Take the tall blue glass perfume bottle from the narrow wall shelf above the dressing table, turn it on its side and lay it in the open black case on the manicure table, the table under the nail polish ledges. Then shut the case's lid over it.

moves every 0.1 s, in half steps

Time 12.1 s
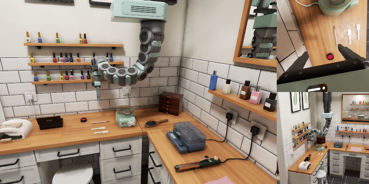C518 R413613562500600500526500403110e442546517

hold
B500497498
B499491494
B497482489
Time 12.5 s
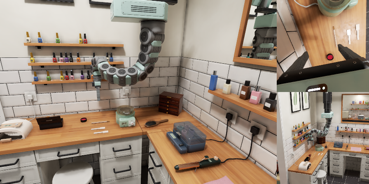C518 R414613562500600500525500403110e442546516

B495472483
B494463478
B493456473
B492449469
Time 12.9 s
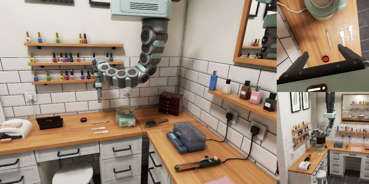C518 R420613549500600500518500402110e444546504

B491443465
B490439463
B488436461
B488433459
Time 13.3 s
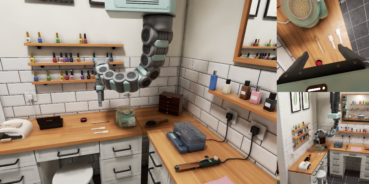C518 R427613530500600500506500400110e446546483

B488432458
B488433459
B488435460
B489438461
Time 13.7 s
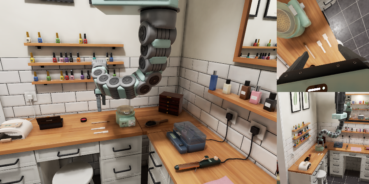C518 R432613511500600500495500400110e446546459

B490442464
B491447468
B493454472
B494461476
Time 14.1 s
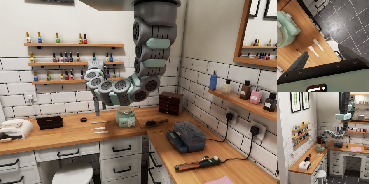C518 R435613491500600500484500401110e443546440

B495469481
B497478486
B498488492
B499496497
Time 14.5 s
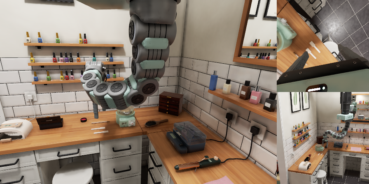C518 R436613485500600500481500402110e441546432

hold
hold
hold
R524492510505498496460
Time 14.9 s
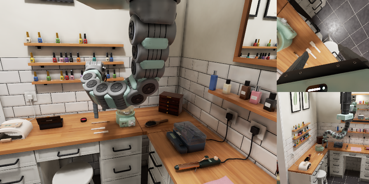C518 R436613485500600500481500402110e441546432

R552482523509496489460
R576472533514496485460
R587466537517494480500
R599466537517494475460
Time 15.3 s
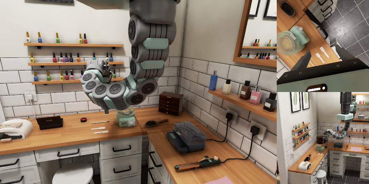C518 R453607493511599511485513402087e442546432

R604464538516494474460
R605464536516492474460e509500501
R605464536517492473467
R607464533517494473500e513504498
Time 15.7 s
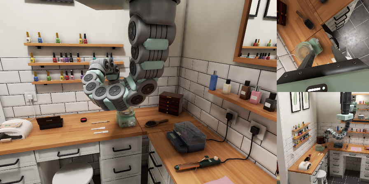C518 R474599501527593524494526404059e443547433

R608462531515494472500e516512501
R607462528514494469500
R605462527514494469500
R606460526514494469500
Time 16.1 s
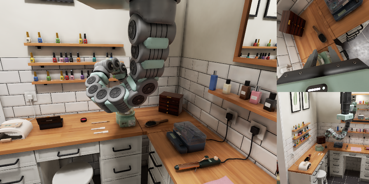C518 R497591507543583534504536407041e447550434

R608460522513496468500
R610460520511496467500
R609458518511496467500e530526504
R609460510509496466500
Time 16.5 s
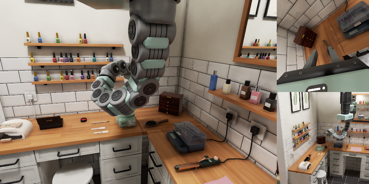C518 R516584511557571541514541410041e453555436

R610460509508496465500
R609458506507496466500
R608458503505496465500
R607458498503498464500e541530502
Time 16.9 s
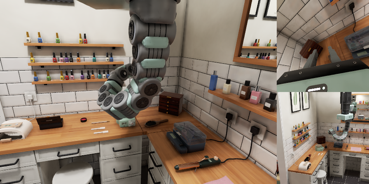C518 R542574512572552546527539412041e461561437

R607460493502498466500
R607456491500498465500
R607454486499500464500
R603458481498500466500e549524504
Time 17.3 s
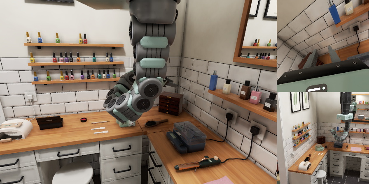C518 R564564510582533546537531412041e471566439

R602458478497500467500e547518503
R603454474494502468500e550516507
R599454472492502467500e553516509
R597454468491504469500
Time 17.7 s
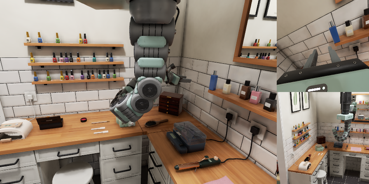C518 R586555505589516544541518411041e481569441

R595454464490504470500
R591456462490504475500
R583458464490504478500
R566466470490504482500
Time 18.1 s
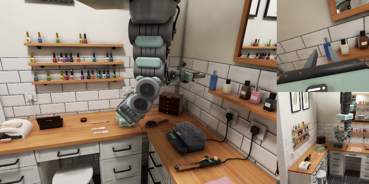C518 R604546498592503540540504408041e495572444

R544476478493504489500
R522486488497502493500
hold
hold
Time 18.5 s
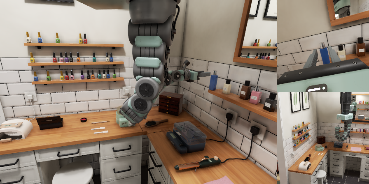C518 R608543496592500539539500408041e501574444

hold
R521500508500498500500
R542500516500494500500
R556500523500492500500
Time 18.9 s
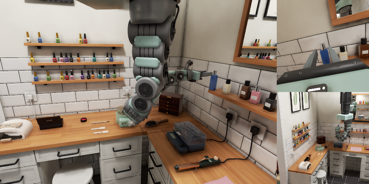C518 R614543498591500541541500409041e505575445

R558502524500492500500
R555500525
R549500523
R538500519
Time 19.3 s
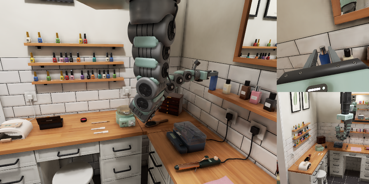C518 R625543503590499543543500410041e518576448

R529500511
R513502506
hold
hold
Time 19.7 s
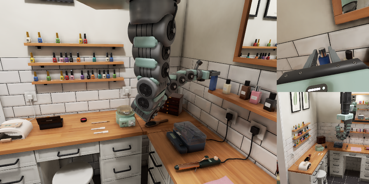C518 R628543504590499543543500410041e522576450

hold
hold
R501500503
hold
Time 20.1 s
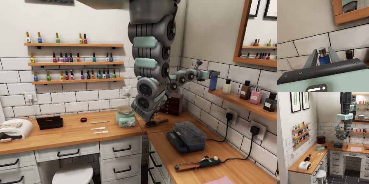C518 R628543504590500544544500410041e522576450

R499500502
hold
hold
hold
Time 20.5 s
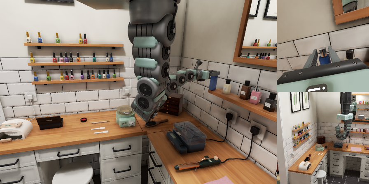C518 R628543505590500544544500410041e522575450

R500500500500500500460
hold
hold
hold
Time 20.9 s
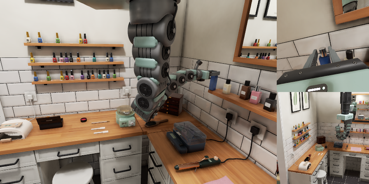C518 R628543505590500544544500410039e522575450

hold
hold
hold
hold
